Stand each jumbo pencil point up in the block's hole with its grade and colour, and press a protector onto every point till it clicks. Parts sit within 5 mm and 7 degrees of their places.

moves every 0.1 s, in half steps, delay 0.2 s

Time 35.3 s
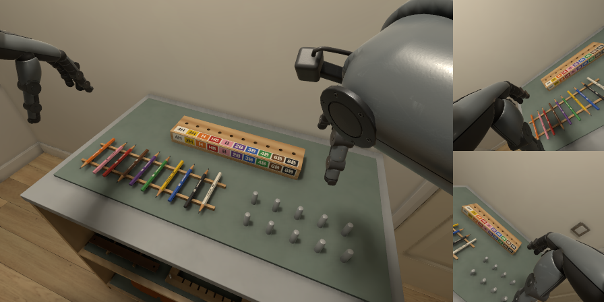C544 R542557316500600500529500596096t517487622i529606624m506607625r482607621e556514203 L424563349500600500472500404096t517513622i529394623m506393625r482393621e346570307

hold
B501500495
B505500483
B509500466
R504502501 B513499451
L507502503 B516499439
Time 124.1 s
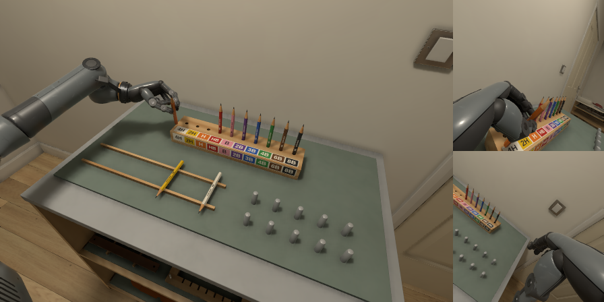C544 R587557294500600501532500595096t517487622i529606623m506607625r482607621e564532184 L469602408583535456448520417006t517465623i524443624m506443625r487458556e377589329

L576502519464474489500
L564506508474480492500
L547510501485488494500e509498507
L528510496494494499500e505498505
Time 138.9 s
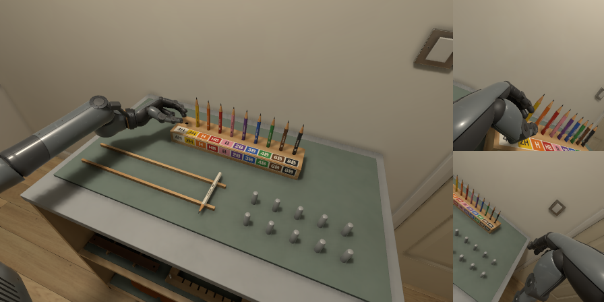C544 R587557293500600501532500595096t517487622i529606623m506607625r482607621e564532184 L467612403594528480473524407020t516471624i525434625m506435625r487459562e373600311

L540500433548538521500e502496510
L541500435548536523500
L540500433546536523500
L538504431546536521500
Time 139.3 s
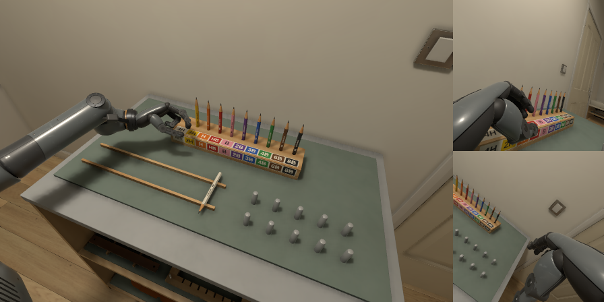C544 R587557294500600501532500595096t517487622i529606623m506607625r482607621e564532184 L474612387580552471445546431020t516471624i525435624m506435625r487460566e372599312

L538508431546536521500
L540512433546536523500
L540514431546536523500
L538518431546536521500
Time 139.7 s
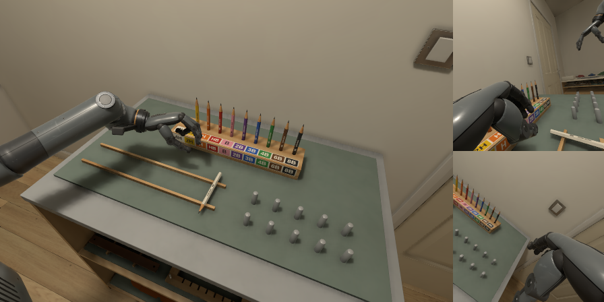C544 R587557293500600501532500595096t517487622i529606623m506607625r482607621e564532184 L482614373561575474422553467020t516471624i525435624m506435625r487459566e372595316

L538520429548536521500
L538520431546534521500
L535516438542530520500
L528514447535526517500
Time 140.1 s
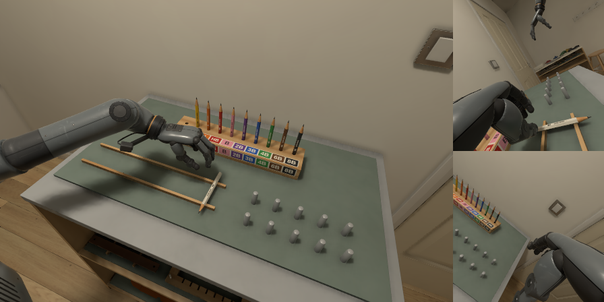C544 R587557293500600501532500595096t517487622i529606623m506607625r482607621e564532184 L490619358542590490410543509020t516471624i525434624m506435625r487459566e373592322

L520512460524520512500
L512506476515512508500
L504502489
hold
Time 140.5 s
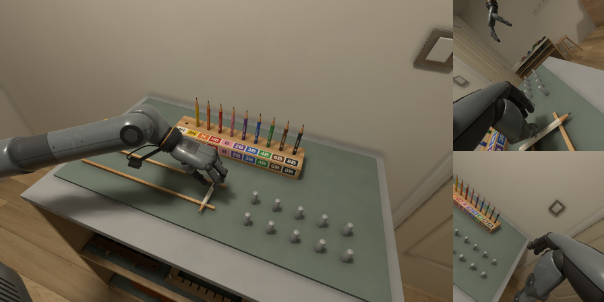C544 R587557293500600501532500595096t517487622i529606623m506607625r482607621e564532184 L495622348531595506410527533020t516471624i525434624m506435625r487459566e376590327

hold
hold
L502500500
L502502500
hold
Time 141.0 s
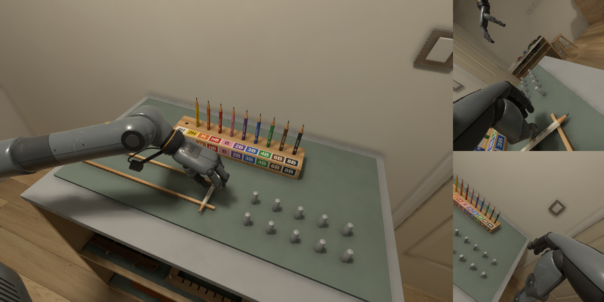C544 R587557293500600501532500595096t517487622i529606623m506607625r482607621e564532184 L496622348530595507410526534020t516471624i525434624m506435625r487459566e376591327

hold
hold
L496508501
L492516503
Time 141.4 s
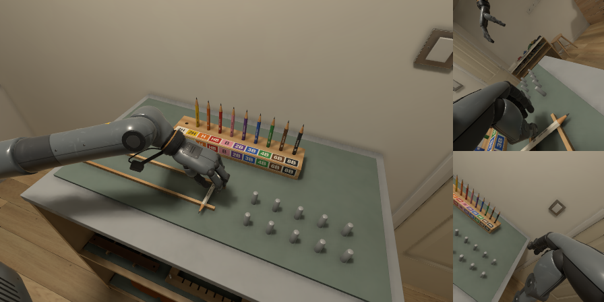C544 R587557293500600501532500595096t517487622i529606623m506607625r482607621e564532184 L496623348530595507410526534020t516471624i525434624m506435625r487459566e376591327

L488526504
L487534506
L490536504
L496530501
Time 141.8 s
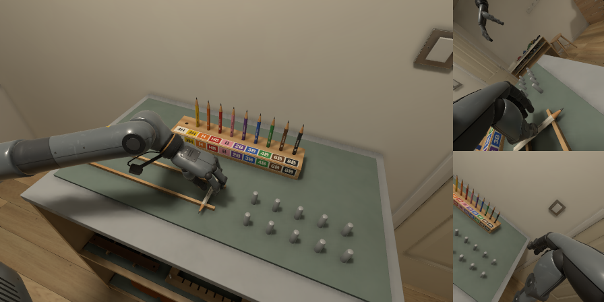C544 R587557293500600501532500595096t517487622i529606623m506607625r482607621e564532184 L494628348530595507410526534020t516471624i525434624m506435625r487459566e375591325

L498520500
L500512500
L500506500
hold
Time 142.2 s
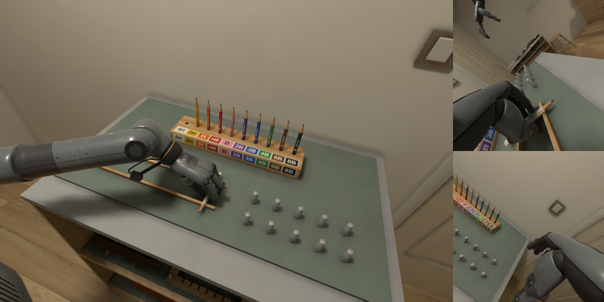C544 R587557293500600501532500595096t517487622i529606623m506607625r482607621e564532184 L493633349530595507410526534020t516471624i525434624m506435625r487459566e375592324

hold
Lt500497500i500501500m500503500
Lt500494500i500504500m500505500
Lm500505500
Lt500495500i500504500m500505500
Lt500495500i500504500m500505500
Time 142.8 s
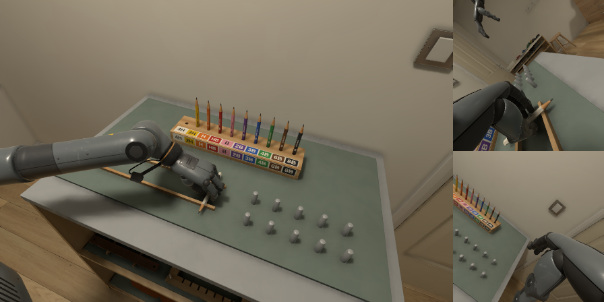C544 R587557293500600501532500595096t517487622i529606623m506607625r482607621e564532184 L493633349530595507410526534014t516468624i525437624m506438625r487459566e375592324

Lt500495500m500506500
Lt500500499m500500499
Lt501495498i500501499m500503498
Lt501491497i500502499m500504497r500500498
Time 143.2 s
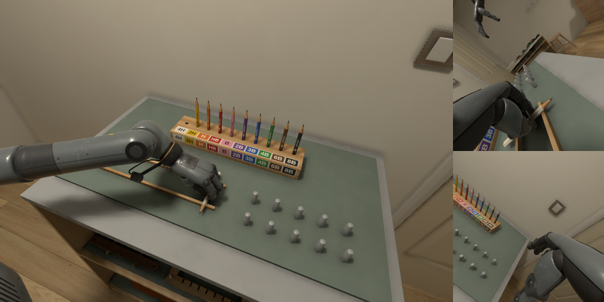C544 R587557293500600501532500595096t517487622i529606623m506607625r482607621e564532184 L493633349530595507410526534008t516465625i525440625m506442626r487459566e375592324

Lt502487497i500503499m500506498r500500497
Lt501489497i500504499
L500492500i500505499r500500497
L498484502t501491497m500507497r500500497
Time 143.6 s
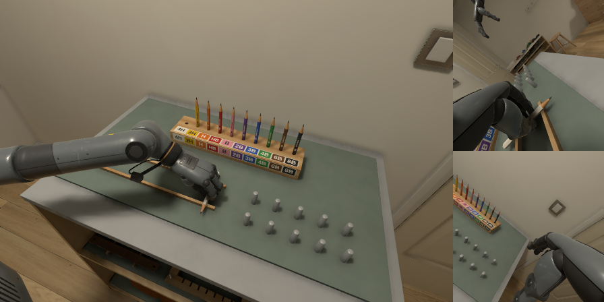C544 R587557294500600501532500595096t517487622i529606623m506607625r482607621e564532184 L493633349530595507410526534006t517463624i525439625m506441625r487459564e375592324

L494474513493496497500
L488464526485488492500i500506498r500500497
L481456545472478488500
L473452561463472483500
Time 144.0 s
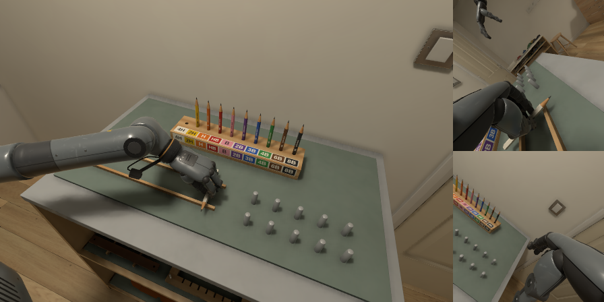C544 R587557293500600501532500595096t517487622i529606623m506607625r482607621e564532184 L492629351531595504409529531006t517463623i525439625m506442625r487459561e373591324

L469454572457468480500i500505498m500506497r500499498
L468456578454464479500
L466458578452462479500
L464458578452464479500r500499498
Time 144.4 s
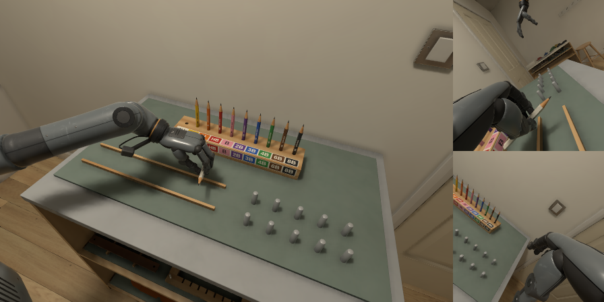C544 R587557293500600501532499595096t517487622i529606623m506607625r482607621e564532184 L487618364545588486411545500006t517463624i525440624m506442625r487459558e371591321

L464462578452464479500
L466466578452462479500
L465474576452462479500
L465480576452462479500
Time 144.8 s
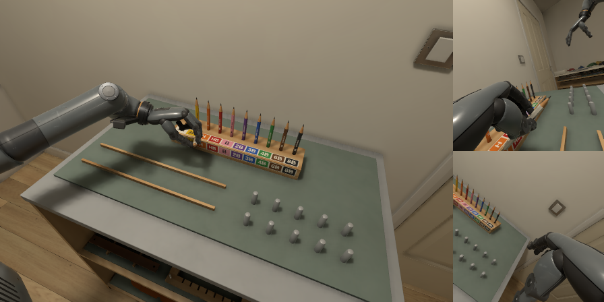C544 R587557293500600501532500595096t517487622i529606623m506607625r482607621e564532184 L479609380564571472425551458006t517463624i525440624m506442625r486458556e371593319

L467486574452462479500
L467490574452462479500e498498500
L465490574452462479500e495492505
L467492572452464479500e493490507
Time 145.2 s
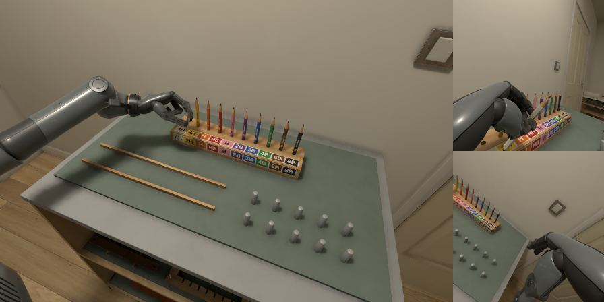C544 R587557293500600501532500595096t517487622i529606623m506607625r482607621e564532184 L472604397583548471450538422006t517463624i525440624m506442625r486458556e372594318

L474494567455466481500
L481498560459468482500
L493502544470474486500
L504508528478482491500
